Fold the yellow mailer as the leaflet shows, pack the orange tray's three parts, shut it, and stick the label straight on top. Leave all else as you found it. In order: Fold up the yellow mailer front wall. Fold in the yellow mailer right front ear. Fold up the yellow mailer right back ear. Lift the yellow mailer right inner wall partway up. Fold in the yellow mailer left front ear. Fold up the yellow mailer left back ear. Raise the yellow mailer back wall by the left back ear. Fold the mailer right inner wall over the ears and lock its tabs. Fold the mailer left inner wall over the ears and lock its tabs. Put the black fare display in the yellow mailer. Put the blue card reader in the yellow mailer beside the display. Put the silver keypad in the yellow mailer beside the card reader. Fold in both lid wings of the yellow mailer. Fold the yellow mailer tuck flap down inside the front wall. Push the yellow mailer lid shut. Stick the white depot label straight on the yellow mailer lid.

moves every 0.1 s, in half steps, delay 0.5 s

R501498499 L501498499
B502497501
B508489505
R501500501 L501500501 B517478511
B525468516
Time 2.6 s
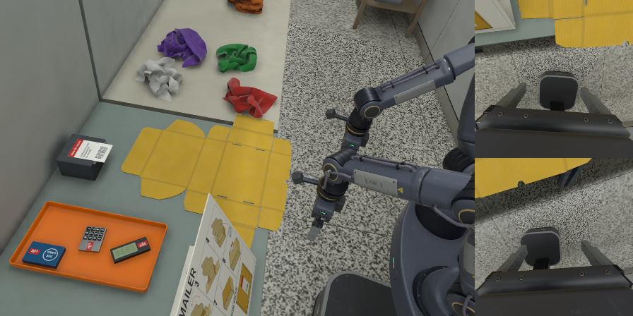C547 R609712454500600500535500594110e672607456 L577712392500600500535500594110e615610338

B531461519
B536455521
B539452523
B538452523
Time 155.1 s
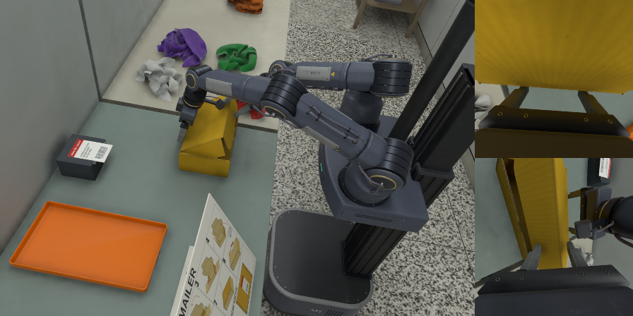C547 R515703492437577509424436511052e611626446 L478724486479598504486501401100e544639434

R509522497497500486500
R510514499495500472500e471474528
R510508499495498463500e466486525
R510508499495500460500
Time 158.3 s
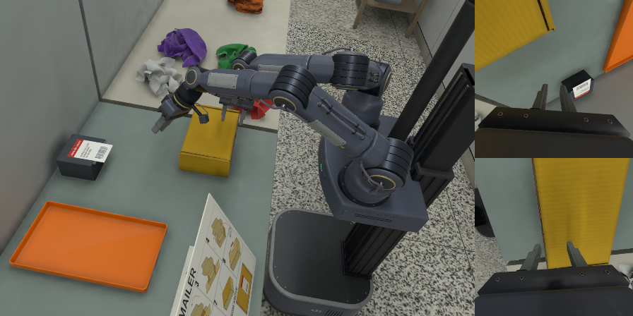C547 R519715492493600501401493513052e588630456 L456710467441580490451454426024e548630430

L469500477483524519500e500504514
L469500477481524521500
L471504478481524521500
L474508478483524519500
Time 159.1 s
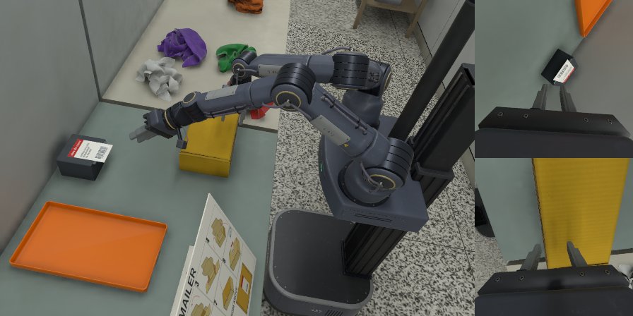C547 R519715492493600501401493513052e588630456 L441710456418557498448423462024e548630433

L479522487483526522500
L480524488483526522500
L483522488483524519500
L486520491484522518500
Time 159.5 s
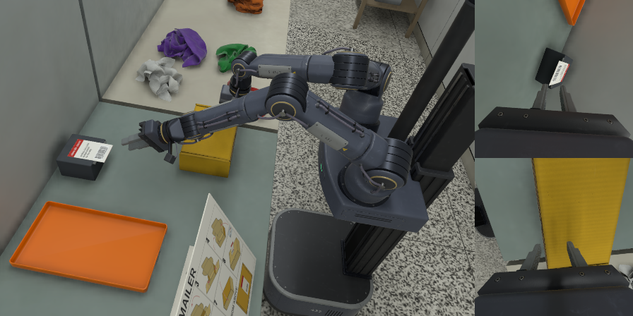C547 R519715492493600501401493513052e588630456 L435714452411545507455413482024e543637424

L493512496490514513500
hold
hold
hold
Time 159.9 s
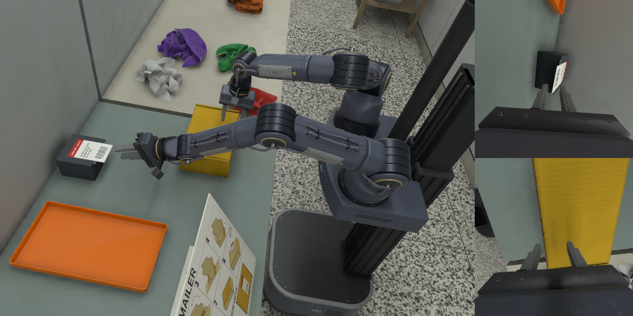C547 R519715492493600501401493513052e588630456 L431719449407533518467406501024e538648411

hold
hold
L503496503
hold
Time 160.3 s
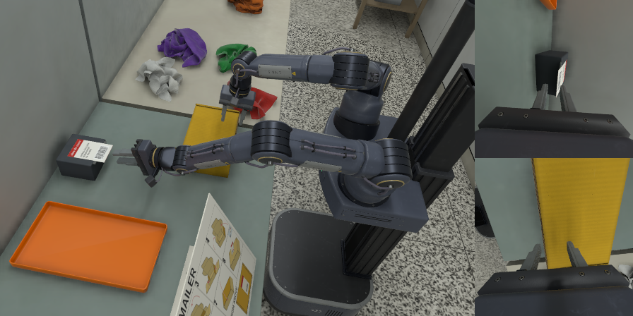C547 R519715492493600501401493513052e588630456 L429721448407529522472404507024e537653408

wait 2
L480498508503500509500
L459498512504500518500
L453500512505500520500
L460498511504500518500
L480496505503500511500
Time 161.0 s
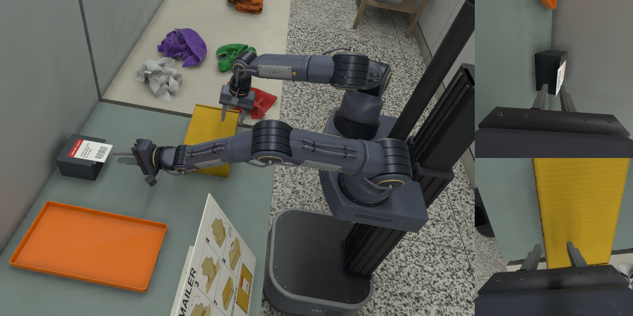C547 R519715492493600501401493513052e588630456 L429721448407529522472404507024e537653408

L497498503
hold
hold
L501498501500500500476
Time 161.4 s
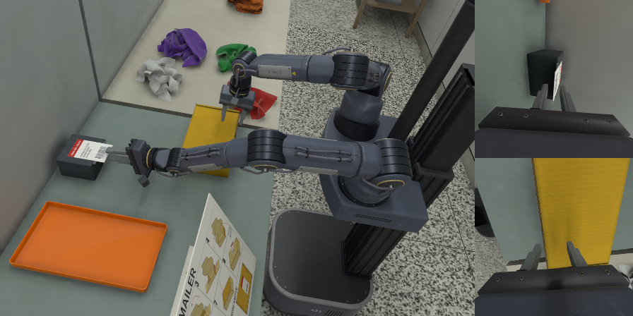C547 R519715492493600501401493513052e588630456 L420721451404516523484401504024e535666410

hold
hold
hold
hold
hold
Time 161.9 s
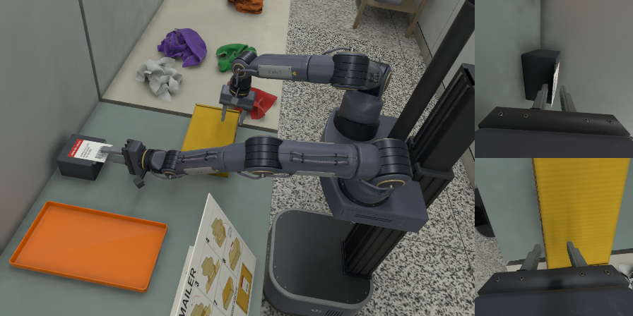C547 R519715492493600501401493513052e588630456 L419721451404514523486401503024e535668411

R500494503 L506502500
R497470517 L514492500497500494500
R489444532 L524476496496498490500
R471440539500500503500 L527446496496498490500
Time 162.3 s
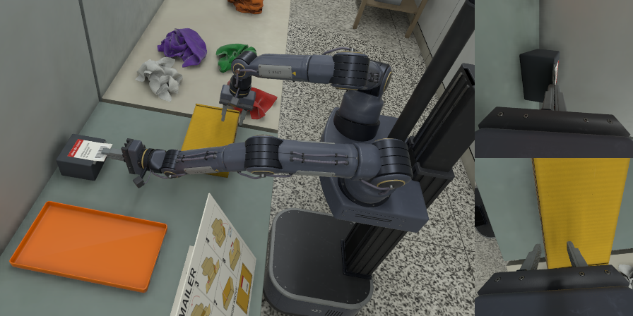C547 R519715492493600501401493513052e588630456 L419720451404513523487401502000e535668411

R448448541501500507500 L527424499497500491500
R433464540501500510500 L542428512497500494500e521408505
R424474537501500510500 L565442524499498496500e527408516
R422478537501500510500 L584458536
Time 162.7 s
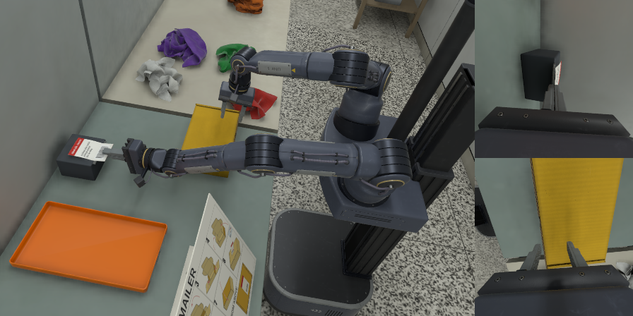C547 R518710496493600501401493513052e588628458 L421719450404517523483401503000e536663410

R422478534501500513500 L595468541500496500500
R432480530501500513500 L600476543
R443482524 L601476544499496501500
R469490514500500506500 L598480544
